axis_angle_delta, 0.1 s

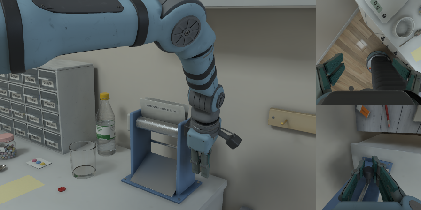R 375 -632 96, 39 -15 -91, -66 65 -39, 20. L 552 212 199, 0 0 -100, 0 -100 0, 120. Camera -331 -382 467, 95 -17 -27, -17 -98 1

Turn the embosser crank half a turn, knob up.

right position: 0.0 0.0 0.0; gripper: 1.6
left position: 0.0 0.0 0.0
